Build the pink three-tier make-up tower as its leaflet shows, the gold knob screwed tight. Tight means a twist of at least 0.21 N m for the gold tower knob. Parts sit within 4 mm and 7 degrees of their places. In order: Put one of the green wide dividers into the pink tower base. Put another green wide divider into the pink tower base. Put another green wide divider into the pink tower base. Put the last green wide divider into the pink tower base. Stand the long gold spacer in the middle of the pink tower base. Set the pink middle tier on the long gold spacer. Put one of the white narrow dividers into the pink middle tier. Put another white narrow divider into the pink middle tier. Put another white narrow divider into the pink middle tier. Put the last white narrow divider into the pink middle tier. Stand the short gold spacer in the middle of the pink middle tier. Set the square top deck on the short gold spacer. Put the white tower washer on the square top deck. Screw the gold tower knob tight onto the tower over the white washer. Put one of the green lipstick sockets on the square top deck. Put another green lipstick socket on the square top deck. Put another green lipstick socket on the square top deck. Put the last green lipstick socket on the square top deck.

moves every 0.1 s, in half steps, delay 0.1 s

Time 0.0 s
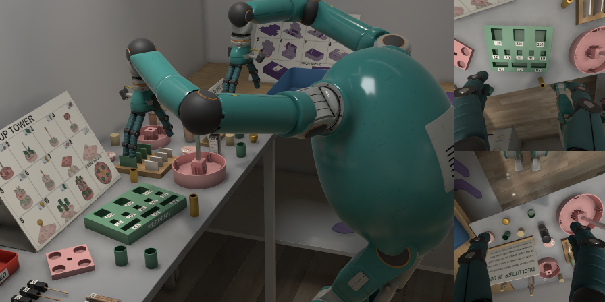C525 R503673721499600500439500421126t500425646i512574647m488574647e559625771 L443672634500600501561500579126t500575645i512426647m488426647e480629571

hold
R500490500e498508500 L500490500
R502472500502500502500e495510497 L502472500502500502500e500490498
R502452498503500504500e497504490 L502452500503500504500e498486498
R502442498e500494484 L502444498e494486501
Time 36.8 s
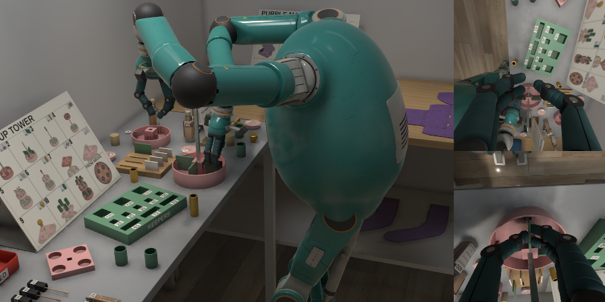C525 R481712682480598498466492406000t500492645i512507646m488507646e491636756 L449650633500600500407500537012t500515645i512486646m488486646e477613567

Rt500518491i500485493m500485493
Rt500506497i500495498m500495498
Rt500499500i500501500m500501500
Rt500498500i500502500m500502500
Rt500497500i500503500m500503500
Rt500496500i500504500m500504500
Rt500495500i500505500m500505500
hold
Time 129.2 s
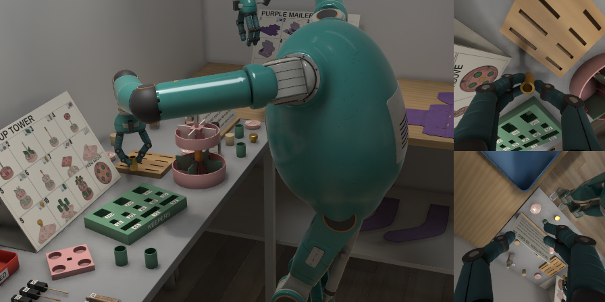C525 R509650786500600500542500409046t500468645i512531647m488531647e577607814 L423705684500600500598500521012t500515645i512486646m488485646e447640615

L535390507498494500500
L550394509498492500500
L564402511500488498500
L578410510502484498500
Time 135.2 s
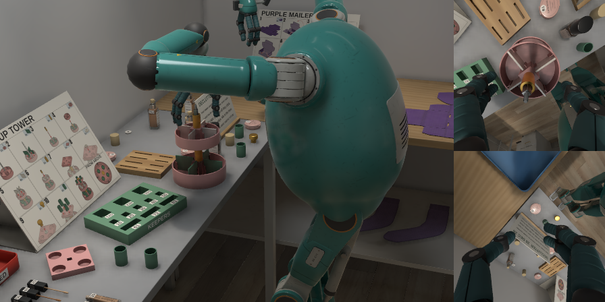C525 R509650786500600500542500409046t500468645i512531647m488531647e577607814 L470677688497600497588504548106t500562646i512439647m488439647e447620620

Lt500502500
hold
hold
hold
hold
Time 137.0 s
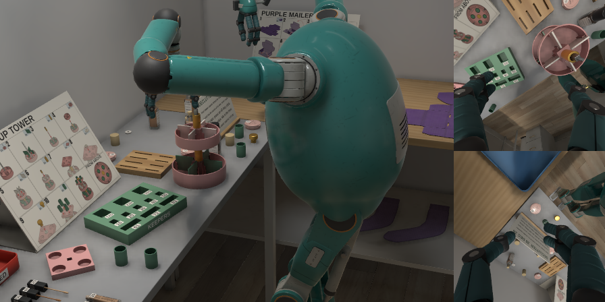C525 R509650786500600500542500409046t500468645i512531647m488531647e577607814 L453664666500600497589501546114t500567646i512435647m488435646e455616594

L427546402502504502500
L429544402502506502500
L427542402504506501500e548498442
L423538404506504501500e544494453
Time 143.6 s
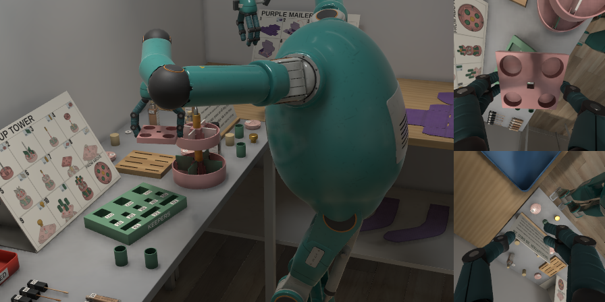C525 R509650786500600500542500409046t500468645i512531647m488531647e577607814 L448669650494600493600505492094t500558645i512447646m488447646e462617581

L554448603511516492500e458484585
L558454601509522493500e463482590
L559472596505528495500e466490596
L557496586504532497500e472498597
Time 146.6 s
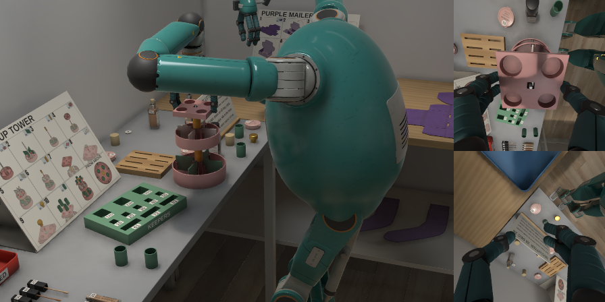C525 R509650786500600500542500409046t500468645i512531647m488531647e577607814 L469670688499600501594501467094t500558645i512447646m488447646e447621617

L500508500
hold
hold
hold
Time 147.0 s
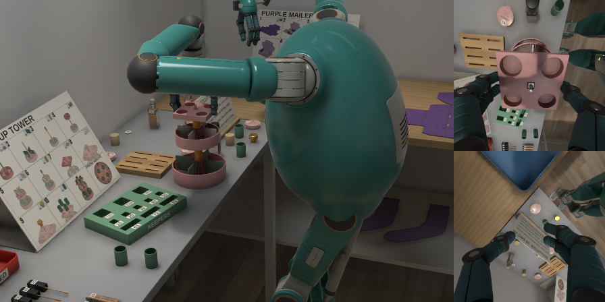C525 R509650786500600500542500409046t500468645i512531647m488531647e577607814 L469671688499600501594501466094t500558645i512447646m488447646e447622617

Rt500496501i500503501m500503501
Rt500485504i500515503m500515503
Rt500472504i500528503m500526503
Rt500463499i500532500m500536499
Ri500529497m500527498
Ri500519497m500520497
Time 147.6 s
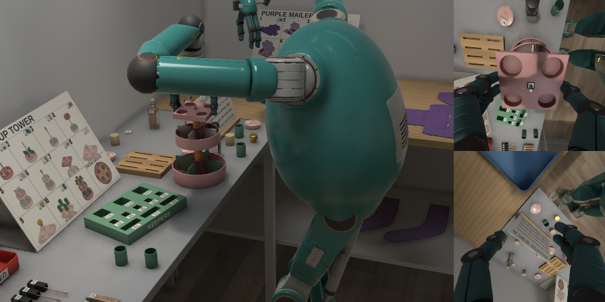C525 R509650786500600500542500409094t500443650i512555650m488554650e577607814 L469671688499600501594501466094t500558645i512447646m488447646e447622617

Rt500491498i500511498
Ri500504499
Rt500497499
Rt500500499 Lt500482501i500513500m500514500
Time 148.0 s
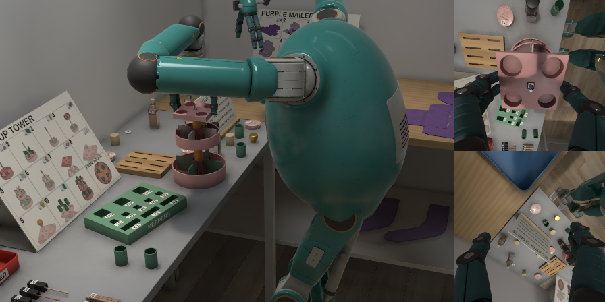C525 R509650786500600500542500409126t500425646i512574647m488574647e577607814 L469671688499600501594501467094t500558645i512447646m488447646e447622617

Rt500501500 Lt500497500i500502500m500502500
Lt500501500i500499500m500499500
Lt500502500i500498500m500498500
Lt500503500i500497500m500497500
Lt500505500i500494500m500493500
Lt500508500i500490500m500490500
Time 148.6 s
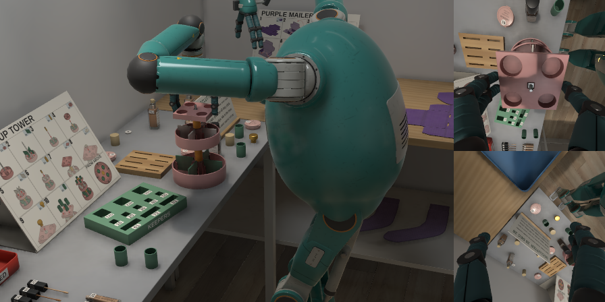C525 R509650786500600500542500409126t500425645i512574647m488574647e577607814 L469671688499600501594501467099t500561645i512445646m488445646e447622617

Lt500505500i500492500m500492500
Lt500502500
Lt500499500
hold
hold
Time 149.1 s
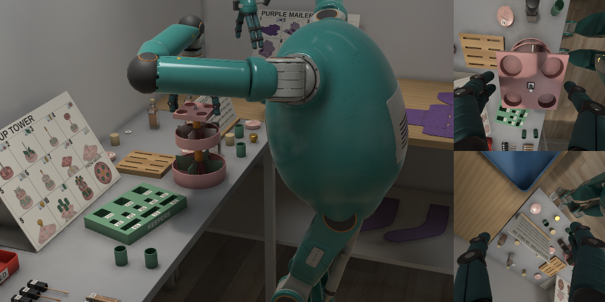C525 R509650786500600500542500409126t500425646i512574647m488574647e577607814 L469671688499600501594501467114t500567645i512435647m488435646e447622617

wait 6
L500492500
L500472500
L499450496498498500500
L494438487498494498500
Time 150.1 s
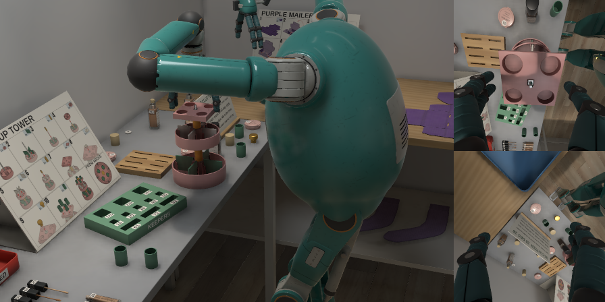C525 R509650786500600500542500409126t500425646i512574647m488574647e577607814 L469668688499600500594501467114t500567645i512435647m488435646e447620617

L485442466498488498500
L472460433498478498500e521472426
L461478405498468500500
L453484392499462504500
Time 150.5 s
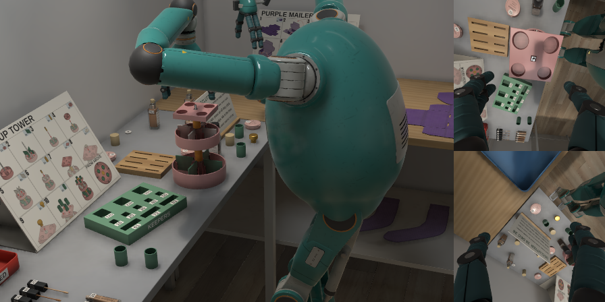C525 R509650787500600500542500409126t500425646i512574647m488574647e577607814 L465657678500600499598500479114t500567645i512435647m488435646e450614609

L453484386499458506500
L456482385499454506500
L462480384498450502500
L467480388498448498500
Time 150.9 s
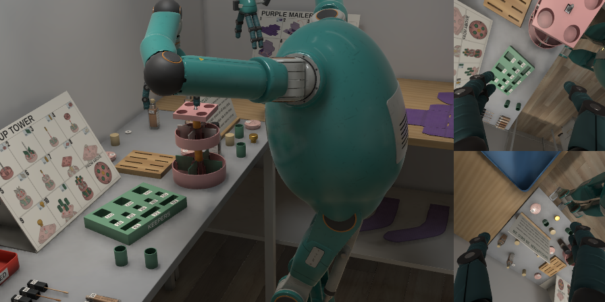C525 R509650786500600500542500409126t500425646i512574647m488574647e577607814 L455653653497600499599503511114t500567645i512435647m488435646e461612584

L471484399499452496500
L477490425504464497500
L482496450504476499500
L491498477
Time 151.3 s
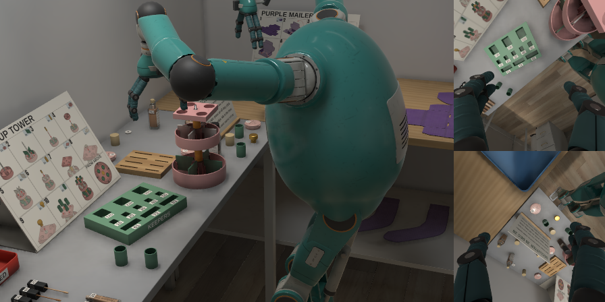C525 R509650786500600500542500409126t500425646i512574647m488574647e577607814 L449651634500600500591500541114t500567645i512435647m488435646e477609568

hold
L500500502
hold
B500499503
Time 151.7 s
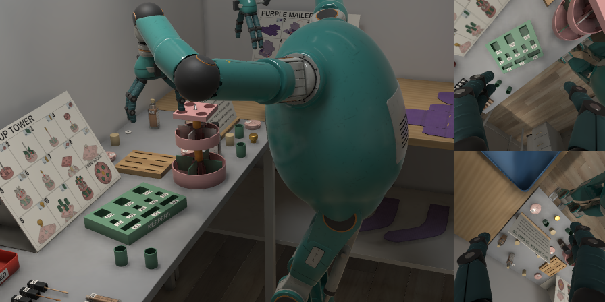C525 R509650786500600500542500409126t500425646i512574647m488574647e577607814 L449650633500600500590500543114t500567645i512435647m488435646e479609566

B499496513
B499492528
B498487545
B498484557
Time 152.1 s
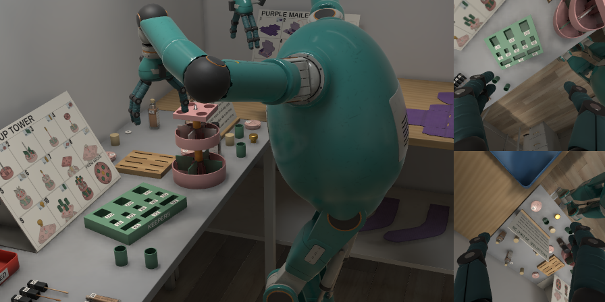C525 R504650785500600500547500412126t500425646i512574647m488574647e573607816 L453650628500600500588500548114t500567645i512435647m488435646e484609565

B498481566
B498480569
B498480568
B498483561
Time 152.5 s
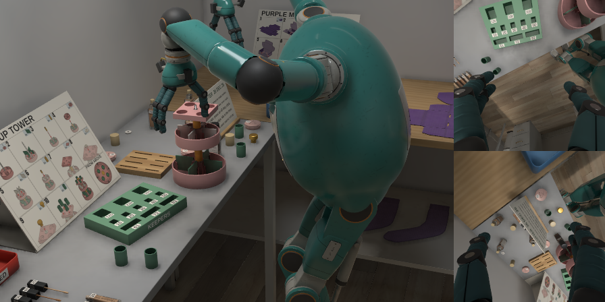C525 R490650781500600500562500421126t500425646i512574647m488574647e550607823 L466650618500600500578500562114t500567645i512435647m488435646e510609560

B498486551
B498490536
B499494520
hold
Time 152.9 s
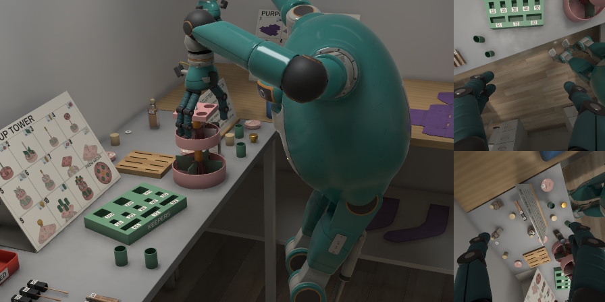C525 R477650775501600500574500432126t500425646i512574647m488574647e531607826 L480650610499600500567500574114t500567645i512435647m488435646e532609560

hold
hold
hold
hold
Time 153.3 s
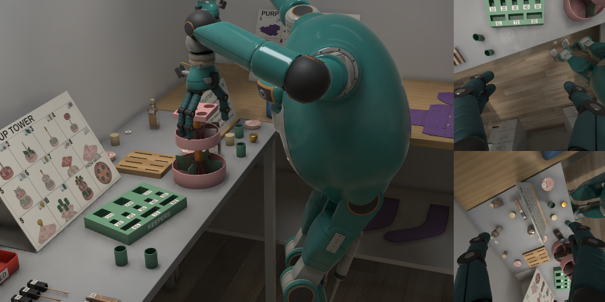C525 R477650774500600500574500432126t500425646i512574647m488574647e529607826 L480650609500600500567500574114t500567645i512435647m488435646e534609560

hold
R482516499500504500500t500508500i500492500m500491500
R461532498500510500500t500512500i500488500m500488500
R439548495500520502500t500511499
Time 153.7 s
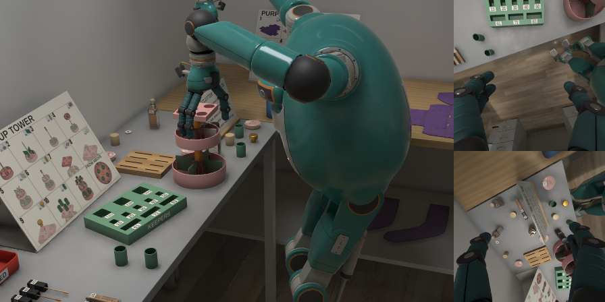C525 R475653774500600500572500431123t500429646i512570647m488570648e528607826 L481650610500600500567500574114t500567645i512435647m488435646e534609560

R420560494499530504500t500509499i500490499m500491499
R408566492497534505500t500507500i500490499m500490499
R404568492494536503500t500506500i500490499m500489499
R400570495494534503500t500506500i500489500m500489500
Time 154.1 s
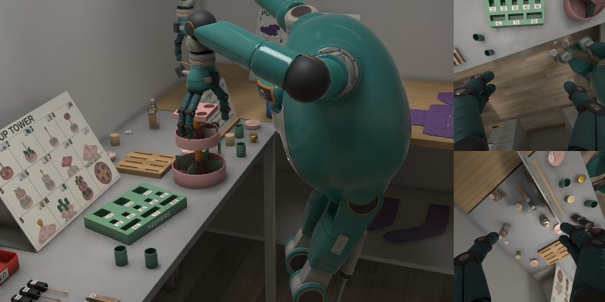C525 R460663773499600499559500419101t500440645i512557647m488558647e517613823 L480650610500600500567500574114t500567645i512435647m488435646e534609560

R400568497495530505500t500506500i500488497m500488498e441532470
R400568497495526505500t500507500i500487494m500487494e440532465
R398564495497524505500t500508500i500487488m500487489
R398568497499524504500t500509499i500487487m500487486
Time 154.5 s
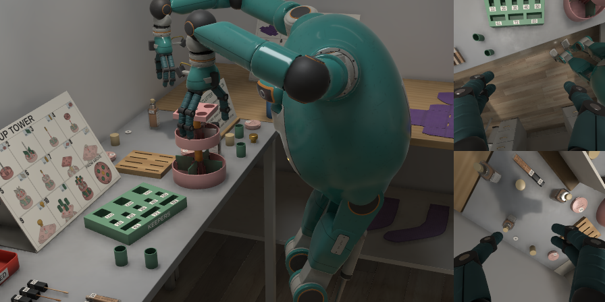C525 R436680772497600495537496407076t500448645i512541643m488541643e504621817 L480650610500600500567500574114t500567645i512435647m488435646e534609560

R403574500501524506500t500509496i500489490m500489490
R410580507501526506500t500509492i500490495m500490494
R419584512503528506500t500509489i500492498m500492498
R432590516505528503500t500512487
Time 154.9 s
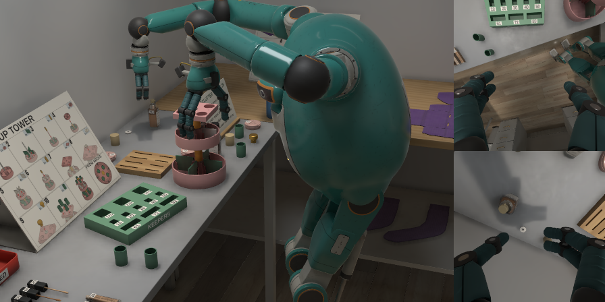C525 R416696773493600496519497402051t500460640i512527631m488528631e491631805 L480650610500600500567500574114t500567645i512435647m488435646e534609560

R442586515505524503500t500510491
R459568512505514503500t500508495
R473546506503506504500t500506499
R484526504t500499503
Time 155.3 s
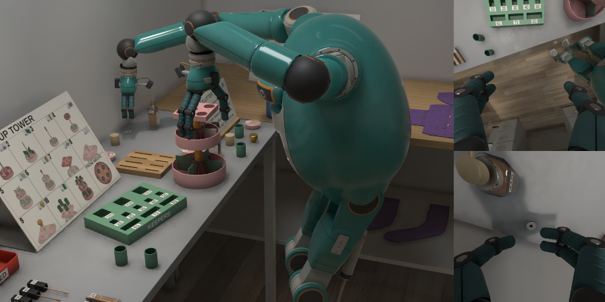C525 R406712775492600499505500400036t500471630i512523631m488523631e483641794 L480650610500600500567500574114t500567645i512435647m488435646e534609560

Rt500504500
R498502500
hold
hold
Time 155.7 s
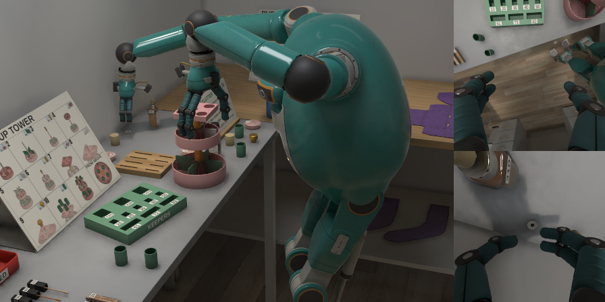C525 R404715776491600500504500400031t500475630i512523631m488523631e482643791 L480650610500600500567500574114t500567645i512435647m488435646e534609560

hold
R499514496500502500500e497500490
R499530492e494510485
R497538492e493518483
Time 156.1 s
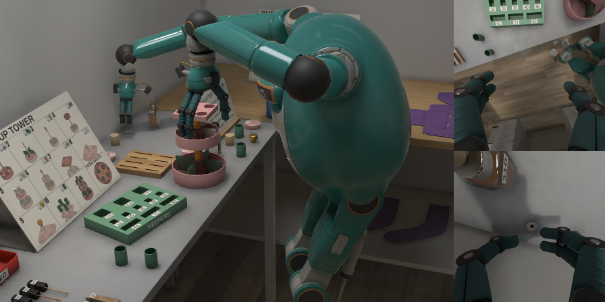C525 R404716775491600500504500400030t500476629i512523631m488523631e481643791 L480650610500600500567500574114t500567645i512435647m488435646e534609560

R499544494e494524485
R497534496500500500500
R500528500
R500514500
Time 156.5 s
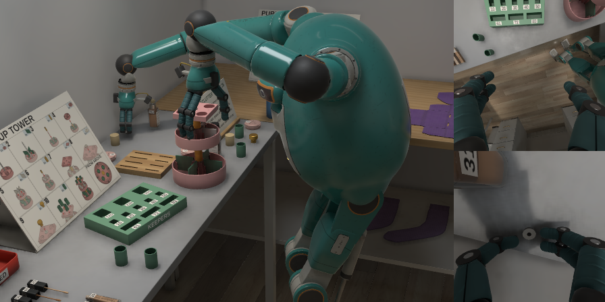C525 R404725774492600500504500400030t500476629i512523631m488523631e480647787 L480650610500600500567500574114t500567645i512435647m488435646e534609560

hold
R500500500
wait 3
R500502500
hold
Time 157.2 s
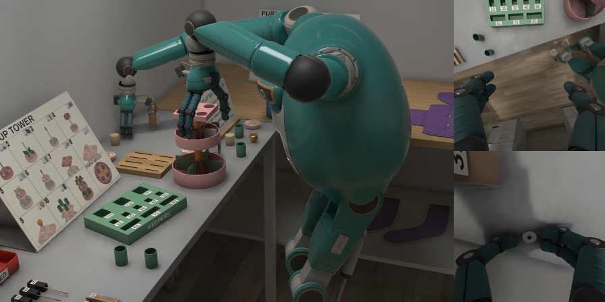C525 R404726774491600500504500400030t500476629i512523631m488523631e480649786 L480650610500600500567500574114t500567645i512435647m488435646e534609560

R500504500
hold
R500504500
hold
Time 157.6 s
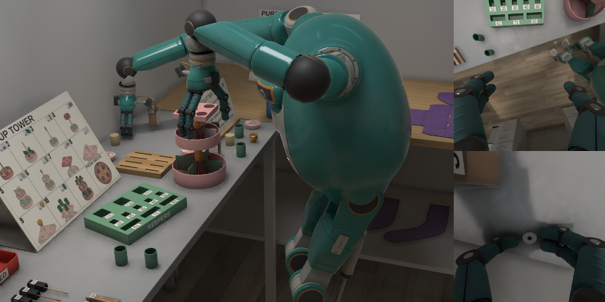C525 R404727774491600500504500400030t500476629i512523631m488523631e480649786 L480650610500600500567500574114t500567645i512435647m488435646e534609560

R500504500
hold
R500502500
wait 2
Rt500504500i500496501m500495500
hold
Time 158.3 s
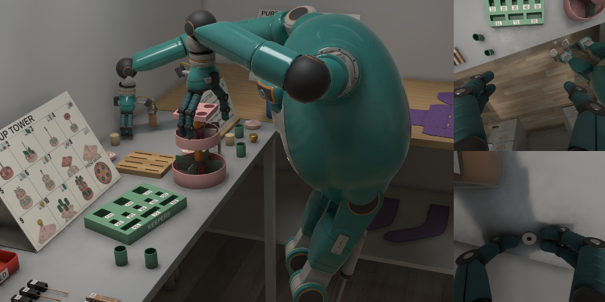C525 R404727774492600500504500400030t500476629i512523630m488523631e480649786 L480650610500600500567500574114t500567645i512435647m488435646e534609560

Ri500496501m500495500
Rt500503500i500495501m500495500
Rt500503500i500495500m500495500
Rt500503500i500495500m500495500
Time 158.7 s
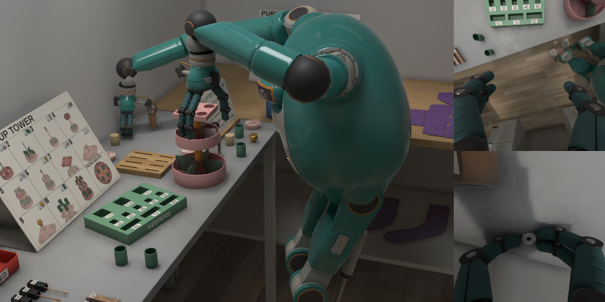C525 R404727774492600500504500400020t500480630i512518630m488517631e480649786 L480650610500600500567500574114t500567645i512435647m488435646e534609560

Rt500503500i500495500m500495500
Rt500504500i500496501m500495500
Rt500504500i500496501m500495500
Rt500500499i500501500m500499499
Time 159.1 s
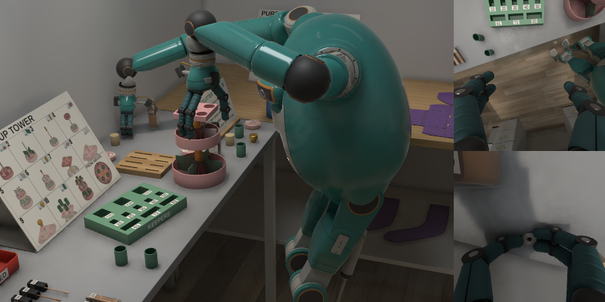C525 R404727774492600500504500400013t500483630i512513630m488513631e480649786 L480650610500600500567500574114t500567645i512435647m488435646e534609560

Rt500502498i500499499m500498498
Rt500504497i500497498m500496497
Rt500504498m500497498
Rm500496498
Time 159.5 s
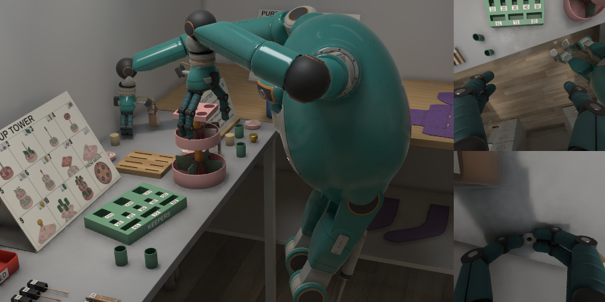C525 R404727774492600500504500400012t500484629i512513630m488512631e480649786 L480650610500600500567500574114t500567645i512435647m488435646e534609560

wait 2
R500494500i500496498
R500488500
R498480500
R500478498
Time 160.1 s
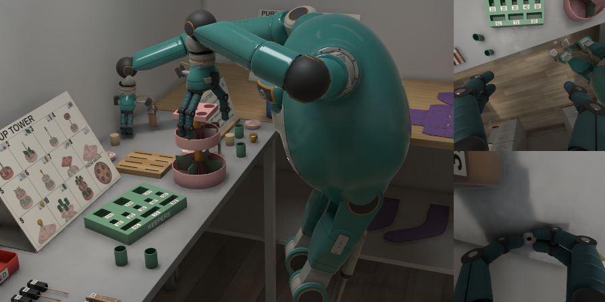C525 R404726774492600500504500400012t500484629i512513630m488512631e480649787 L480650610500600500567500574114t500567645i512435647m488435646e534609560

R506466489
R517450479
R528424470498500498500
R538406460
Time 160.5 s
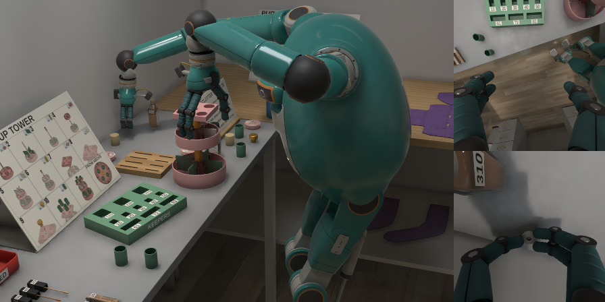C525 R405720773491600500504500400012t500484629i512513630m488512631e482644790 L480650610500600500567500574114t500567645i512435647m488435646e534609560

R549398450495502497500e518440538
R558402445495502495500
R568410439495502493500
R573418434495502493500
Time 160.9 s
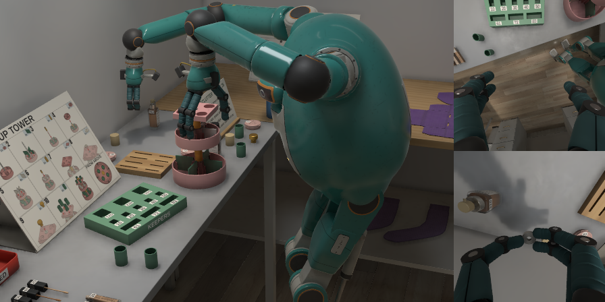C525 R415698762493600497503498400012t500484629i512513630m488512631e486632799 L480650610500600500567500574114t500567645i512435647m488435646e534609560

R578426428499502494500
R579432423501502494500
R581436419503502493500e496460488
R579438419505500495500
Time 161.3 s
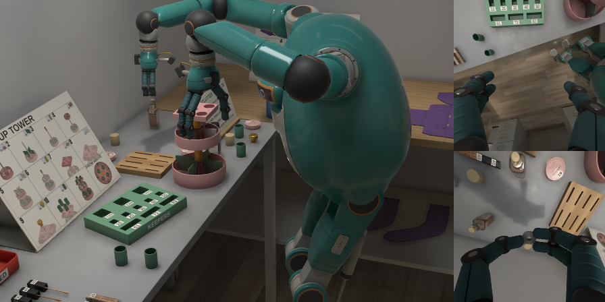C525 R430683749496600497502497400012t500484629i512513630m488512631e488625801 L480650610500600500567500574114t500567645i512435647m488435646e534609560

R579440417505500495500
R576442414
R569452407497502496500
R558466400494504499500
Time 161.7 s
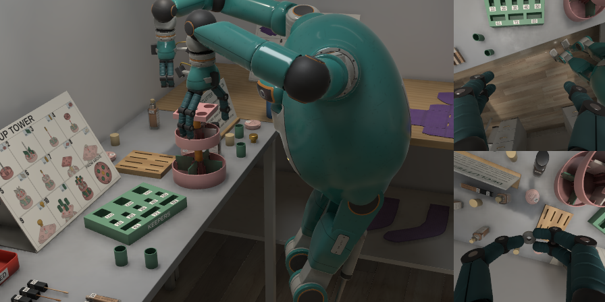C525 R449668729498600500501500400012t500484629i512513630m488512631e485617795 L480650610500600500567500574114t500567645i512435647m488435646e534609560

R550482389496504503500e469480430
R547492382499504506500e467478412
R545502384501502510500
R545510394503502510500
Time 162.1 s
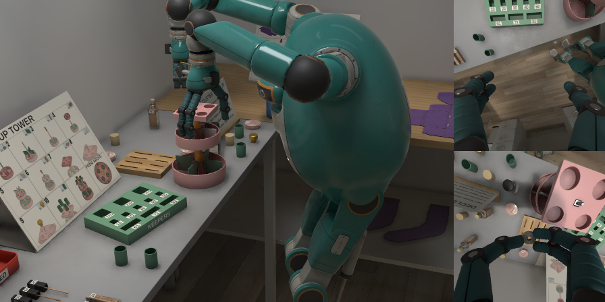C525 R460663706496600498498498400012t500484629i512513630m488512631e479612780 L480650610500600500567501574114t500567645i512435647m488435646e534609560

R537514422
R527514449500500502500
R513510476500500502500
R504504489
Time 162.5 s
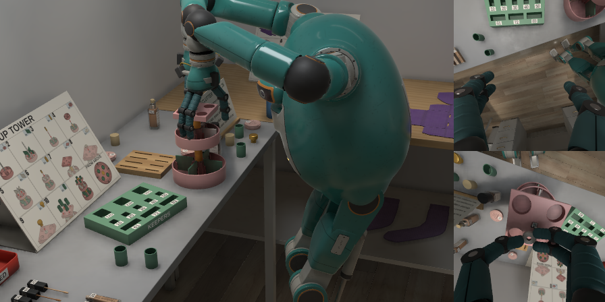C525 R468666689492600500497500400012t500484629i512513630m488512631e474611764 L480650609500600500567500574114t500567645i512435647m488435646e534609560

hold
hold
R500502500
hold
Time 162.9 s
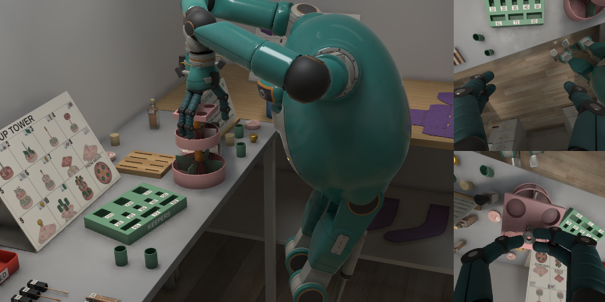C525 R469667687491600500497500400012t500484629i512513630m488512631e474611762 L480650610500600500567500574114t500567645i512435647m488435646e534609560

hold
hold
R500500500502500498500
R502502500504500497500
R502506500506500497500
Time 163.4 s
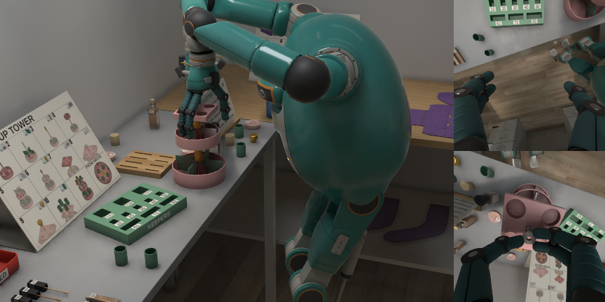C525 R469667687492600501497501400012t500484629i512513630m488512631e474612762 L480650610500600500567500574114t500567645i512435647m488435646e534609560

R502508498507500495500
R500508498507500495500
R500510500
R500510500502500500500
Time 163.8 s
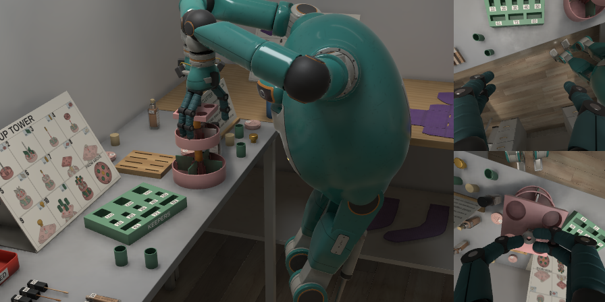C525 R469669687495600506497506400012t500484629i512513630m488512631e474612759 L480650610500600500567500574114t500567645i512435647m488435646e534609560

R500512500
R500510500
R502510500
R500510500
